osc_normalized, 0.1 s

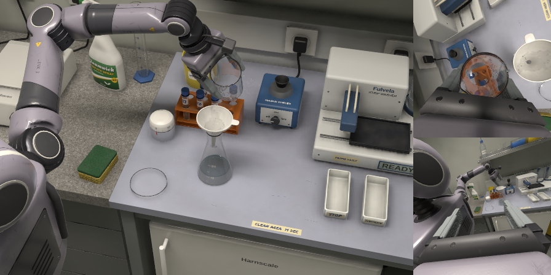R 295 -68 355, -17 98 -10, 98 16 -9, 94. L 355 592 210, 43 21 -88, -45 -80 -41, 74. Camera 580 -441 1102, -18 68 -71, 97 24 -2

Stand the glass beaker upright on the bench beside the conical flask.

[0.000, 0.000, 0.000, 0.000, 0.000, 0.000, -1.00, 0.100, -0.002, -0.091, -0.134, -0.017, -0.031, -0.45]
